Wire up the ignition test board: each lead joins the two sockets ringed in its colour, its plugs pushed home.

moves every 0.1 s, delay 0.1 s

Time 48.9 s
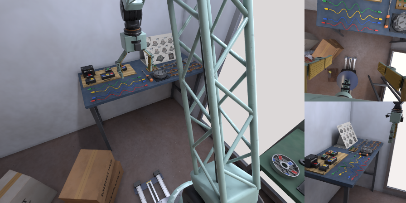C542 R478614439500600500589500546176e514464348

hold
B503500500
B513500500
B526500500
B538500500
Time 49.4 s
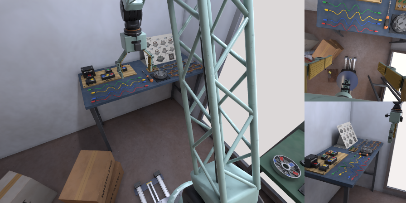C542 R478614439500600501589500546176e514463347

B548501500
B555501500
B560500501
B562500501
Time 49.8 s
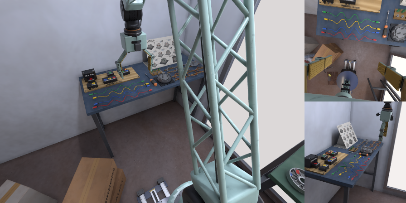C542 R478614439500600500589500545176e514464347

B561501500
B556501500
B549500500
B539500500
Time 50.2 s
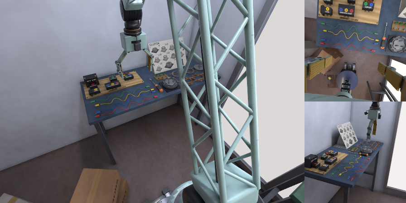C542 R478614439500600500589500546176e514464347

B528500500
B515500500
hold
hold
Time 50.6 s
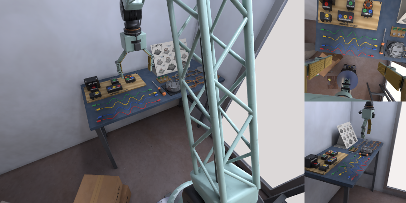C542 R478614439500600499589500546176e514464348

hold
hold
hold
hold
R500500504499498498500
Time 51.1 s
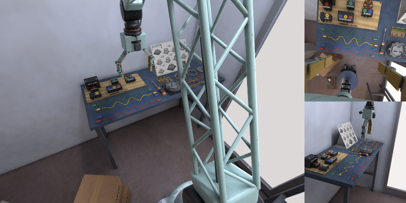C542 R478614439500600500589500546176e514464348

R501500508499496496500
R501502515498492493500
R502503521497489490500
R501508525496487488500
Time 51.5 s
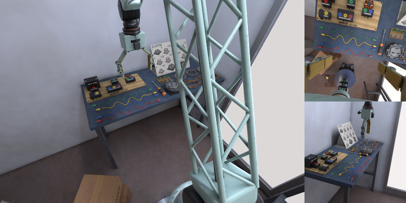C542 R478614444507600498585495553176e509468354

R501512525496486487500
R501515524496485487500
R501517523496485487460
R501519522497485487460
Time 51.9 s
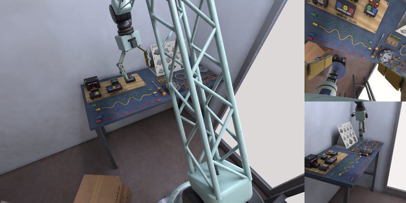C542 R479618454524597494570486570176e500480366

R501520521497485487460
R501520520497485487500
R501521520497485486500
R501522519498485486500
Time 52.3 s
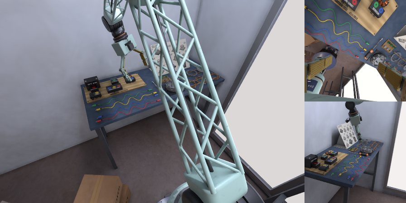C542 R479627463542591495551481584176e489493376

R501522518498485486460
R502522517497485487460
R502523517497485487460
R501524516497485487460
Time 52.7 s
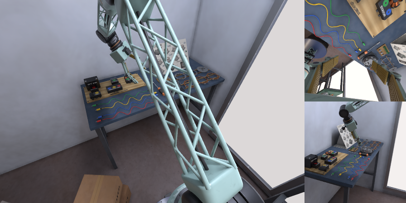C542 R480636470558582501529479593123e479506382

R501524516497484487460
R502524515497484487460
R502524514498484487460
R502525514498484487473
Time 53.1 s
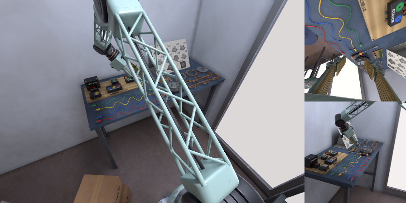C542 R481645477570571510505482598065e471518387

R503526513497485487500
R503526512497485487500
R504526511497484487500
R504526510497484487500
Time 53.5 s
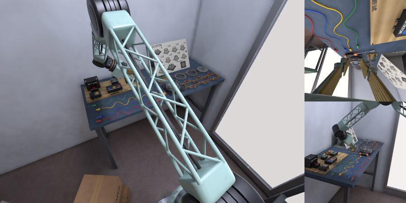C542 R482656482578558522481488597045e464530390

R504527509496485488500
R504526507497487490500
R505523506498489492500
R504517504499493495500
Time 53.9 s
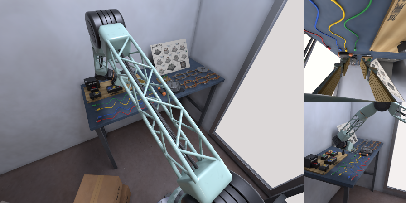C542 R484667486581547535462498592045e459540392

R503510502
R501504500500499499500
R501502500500499500500
hold
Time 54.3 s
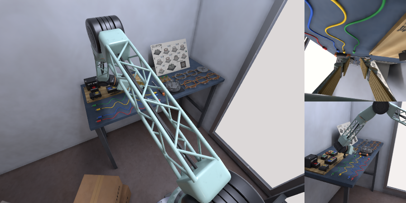C542 R484671486582543538457500590045e458542393

hold
hold
R500501500
hold
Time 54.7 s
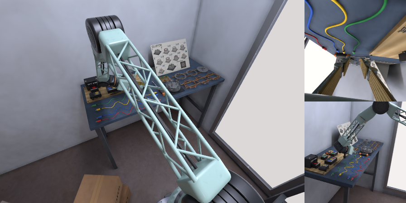C542 R485671486581544539457500590045e458542393

hold
hold
R502502500500500500477
R506506500
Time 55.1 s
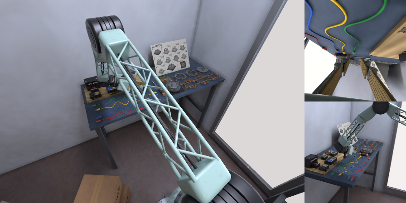C542 R485671486581544539457500590045e458542393

R511511500500501500500
R514514500
R512514500
R509513500
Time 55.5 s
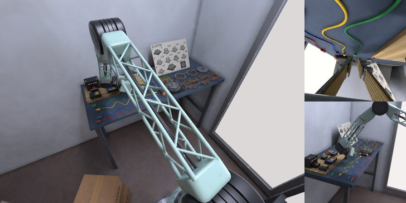C542 R490676486582544538458500591022e460545395

R506512501
R505511502
R503507502
R502504501
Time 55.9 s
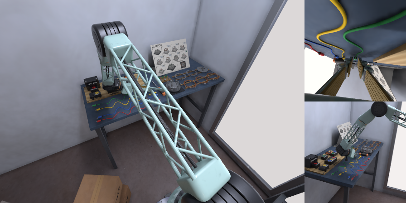C542 R492681487582544538458500591022e461548397

R501502500
R501502500500500500490
R500502500499500500490
R501502500499500500490
hold
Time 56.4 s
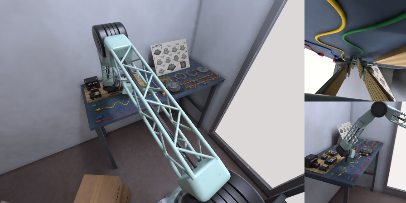C542 R492681487582544538458500591019e461548397

R501502499500500500486
hold
hold
hold
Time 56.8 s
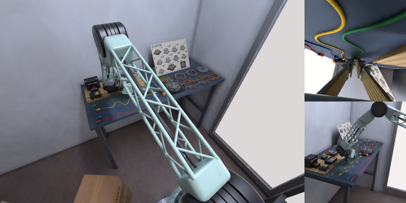C542 R492681487582544538458500591011e461548397

hold
hold
R500497499500501502500
R500491500501502503500
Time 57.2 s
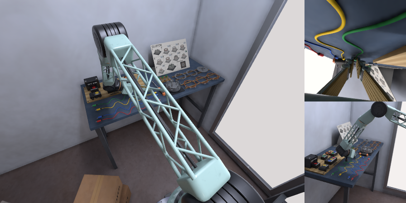C542 R492681487582544538458500591010e461548397

R498483501502505507500
R497479502503508510500
R495477503504510514500
R494478504505511516500
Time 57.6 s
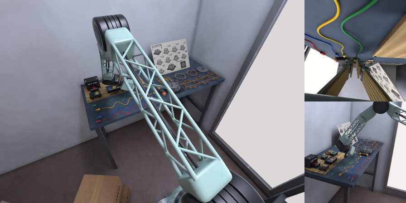C542 R491673488579553532468490594010e465538395

R492478505505511516500
R491480505505511516500
R490481507505512516500
R489482508505512516500
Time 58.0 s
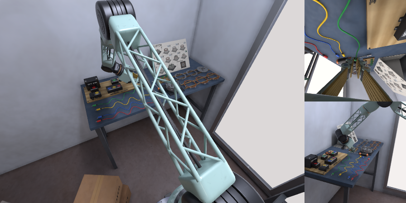C542 R487664490570567525488477597010e472528394

R488483508505511516500
R487483508505510516500
R486484509506511517500
R485486510505511517500
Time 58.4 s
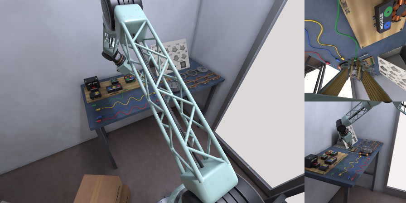C542 R481657493557580520509470595010e478520392

R484487510505511516500
R484488511506511516500
R483489511506511517500
R483490511506510517500
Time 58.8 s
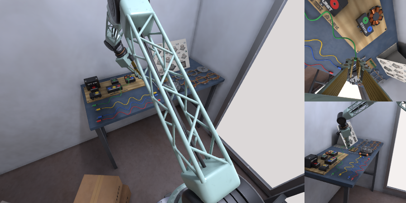C542 R475652498541589519532467589010e484515392

R482491511505510517500
R482493512505511517500
R481494513506511517500
R481495512506511517500
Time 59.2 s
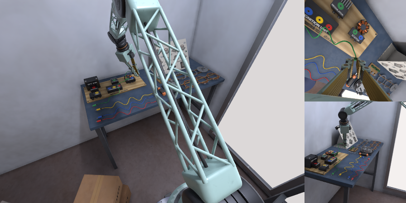C542 R467649503523595520553470579010e489511391

R481496512506511517500
R481499513506510517500
R481501513506510517500
R481503512506511517500
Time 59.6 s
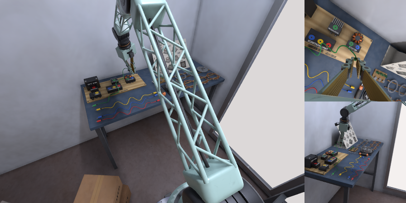C542 R459647508505596526571478567010e494508391

R482505511506511517500
R482508511506510516500
R483512510506510516500
R485517509506510515500
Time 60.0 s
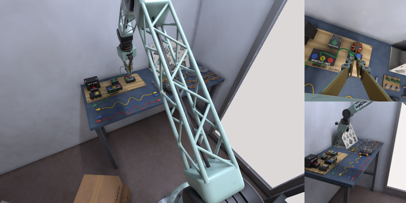C542 R451650513489593534584490553010e496508392

R489520507505507512500
R492522505503505509500
R495519502
R498513501
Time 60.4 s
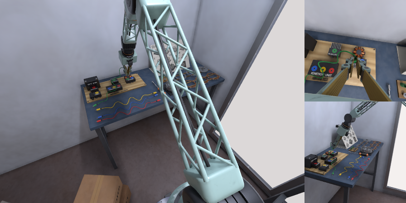C542 R447658516481590540589499545010e497511394

R500506499
R500503499
hold
hold
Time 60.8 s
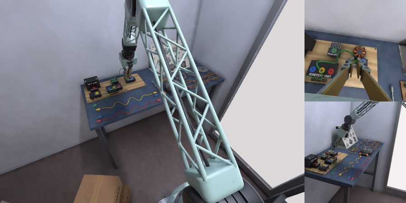C542 R447660515480590539589499546010e497512395

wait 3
R501504500501500501500
R501508500
R501511501501500501500
R500511500
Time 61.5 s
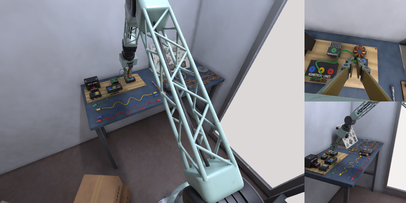C542 R447662515480589540589500546010e497513396

R500511500
R500511500
R500513499499500500500
R501517499498500500500
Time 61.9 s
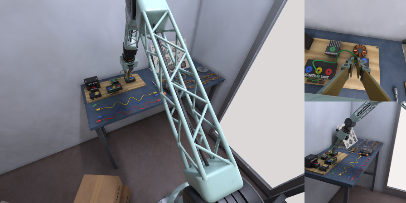C542 R447666516479589541589500546010e496515397

R501520498497500499500
R501521498496500498500
R501519497
R501518497
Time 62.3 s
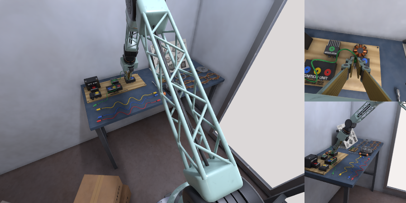C542 R447668516480589541589499545010e495516398

R501514497498500500500
R501508498498500500500
R501503499498500499500
R500498499499500499500
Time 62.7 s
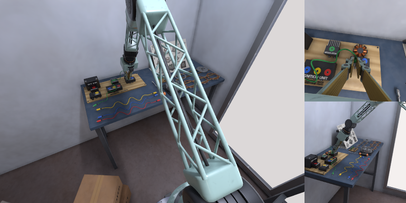C542 R447668516479589541589500546010e496515397

R500497499
hold
hold
R501497500500500501510
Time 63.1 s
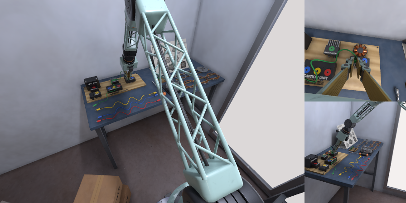C542 R447668516479589541589500546010e496515397

hold
hold
hold
hold
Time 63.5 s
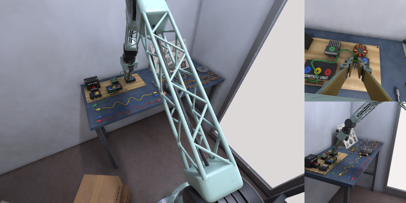C542 R447667516479589541589500546021e496515397

hold
hold
R500494497
R501487494499500500500
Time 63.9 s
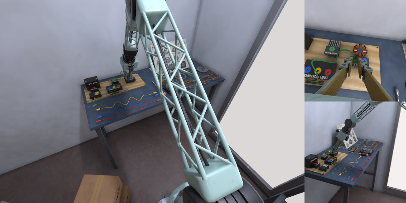C542 R447666515479589541589500546020e496514396

R500477489496502500500
R499472485492505501500
R496469480487508501500
R493471477484509502525
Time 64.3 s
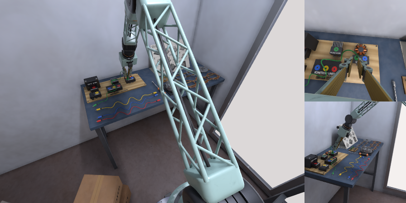C542 R447655509480592534592505539020e497507392

R488477476482510502500
R485481474482511502500
R482485473482511502500
R479489472482510502500
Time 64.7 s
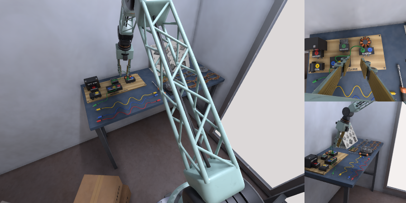C542 R441647499482597514596515522045e495507391

R478493471481510502500
R476496471481511503500
R476498472481511503500
R476501472481510503500
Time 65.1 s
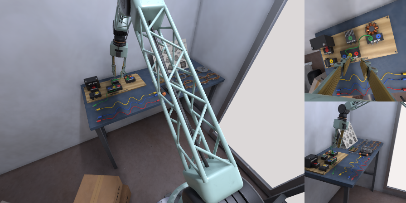C542 R432644487480598494598521502045e491513394

R475505472481510503500
R475506472481511503500
R474508473482511504500
R474510473481510504500
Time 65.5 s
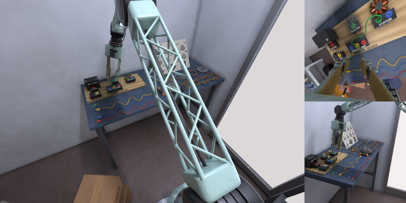C542 R422646476474593474596521481045e488522398

R475512474481510504500
R475514475481511503500
R476514476481511504500
R476516477482511504500
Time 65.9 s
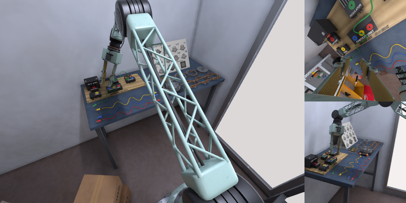C542 R412651465466584457591517462045e485533403

R478519478482511504500
R478521478481511504500
R479524480481512504500
R481525482482511504500
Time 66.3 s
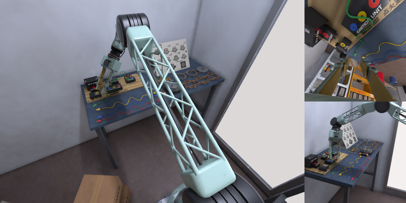C542 R403659456456570444583508445045e483546408

R484525484485510503500
R487525488488508503500
R492518491492505502500
R496511496
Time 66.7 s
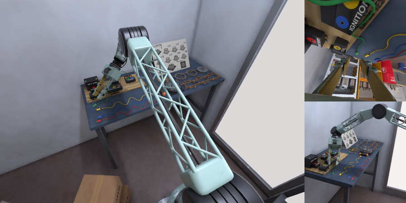C542 R398669451448558438577500436045e482557411

R498504498499501501500
R499503499
hold
hold
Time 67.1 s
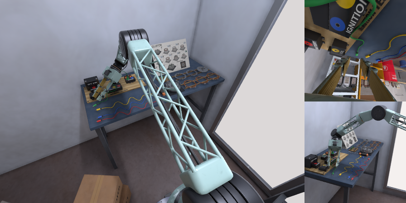C542 R397670450447557438576500435045e482558412

hold
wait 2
R499503498499500501477
R498506495497500502500
R496512492495500504500
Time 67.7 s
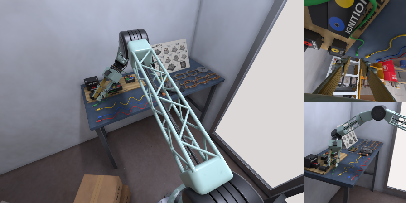C542 R397671450446556437576500435031e482559412

R495515490494501505500
R495516490495501504500
R496513492497500503500
R497511495
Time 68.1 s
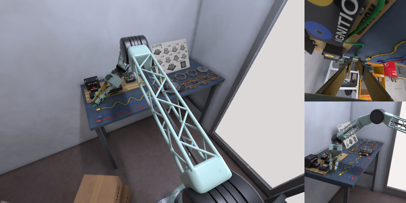C542 R395677446443549434576500435022e481566414

R497511497
R497507498
R498504498
R500502499
